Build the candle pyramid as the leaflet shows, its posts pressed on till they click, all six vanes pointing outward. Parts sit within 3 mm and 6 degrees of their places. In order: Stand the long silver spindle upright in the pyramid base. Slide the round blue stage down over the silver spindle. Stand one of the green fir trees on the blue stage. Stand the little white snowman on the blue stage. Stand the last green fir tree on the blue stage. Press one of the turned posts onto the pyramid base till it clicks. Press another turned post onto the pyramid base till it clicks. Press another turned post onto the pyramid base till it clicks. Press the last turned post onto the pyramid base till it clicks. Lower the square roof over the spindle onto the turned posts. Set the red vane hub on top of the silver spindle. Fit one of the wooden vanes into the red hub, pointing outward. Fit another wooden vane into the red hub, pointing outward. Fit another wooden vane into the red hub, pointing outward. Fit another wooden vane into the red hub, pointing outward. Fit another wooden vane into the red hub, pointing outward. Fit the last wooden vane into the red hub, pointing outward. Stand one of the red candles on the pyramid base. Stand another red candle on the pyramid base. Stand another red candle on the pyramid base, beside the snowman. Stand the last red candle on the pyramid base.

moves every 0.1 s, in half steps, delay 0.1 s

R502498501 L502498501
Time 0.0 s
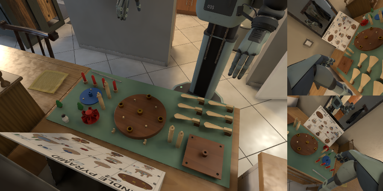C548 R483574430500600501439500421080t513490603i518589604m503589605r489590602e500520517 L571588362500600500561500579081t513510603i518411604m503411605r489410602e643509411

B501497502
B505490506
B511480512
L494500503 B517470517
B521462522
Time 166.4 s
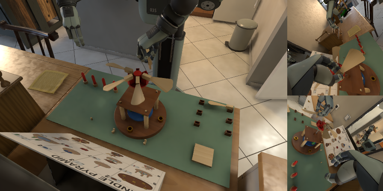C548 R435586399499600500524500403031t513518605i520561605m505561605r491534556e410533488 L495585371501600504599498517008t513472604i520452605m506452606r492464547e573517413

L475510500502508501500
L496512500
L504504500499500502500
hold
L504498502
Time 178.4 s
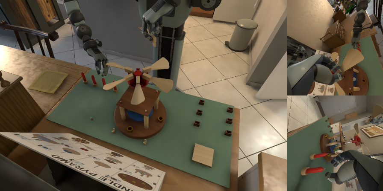C548 R444633406494589455578476442026t513520605i520559605m505559605r491534556e398564497 L498576390501600503595499530008t512470605i520450605m505451605r491464547e547503447

L459532416501534503500
L482534415501526503500t500488496
L495532445499514502500
L501528480
L504514502497502501500
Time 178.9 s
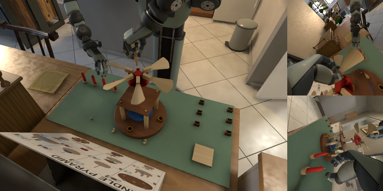C548 R444633405494589455578476442026t513520605i520559605m505559605r491534556e398564497 L489585371500600504600500507008t512470605i520450605m505451605r491464547e547514424

hold
hold
hold
hold
R504498502
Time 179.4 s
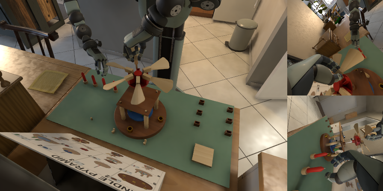C548 R444633406494589455578476442026t513520605i520559605m505559605r491534556e398564497 L489586371500600503600500506008t512470605i520450605m505451605r491464547e546514423

L504498502
L505498503
hold
hold
hold
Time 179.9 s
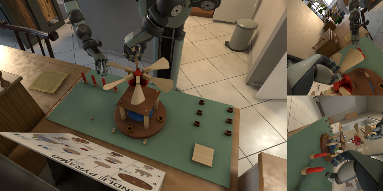C548 R444633406494589455578476442026t513520605i520559605m505559605r491534556e398564497 L490586372500600503600500506008t512470605i520450605m505451605r491464547e547514423

L504498500
L506500501502504501500
L506500501502506501500
L507500499501508503500
L508500498503508504500
L509500500503508504500
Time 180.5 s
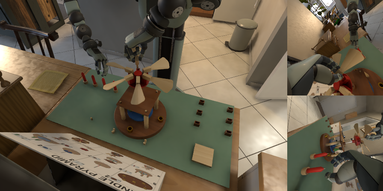C548 R444633406494589455578476442026t513520605i520559605m505559605r491534556e398564497 L490586371499600504600501502008t512470605i520450605m505451605r491464547e548516420

L506500501501506503500
L504502500
L504504502500502500500
L504508502
L504510502
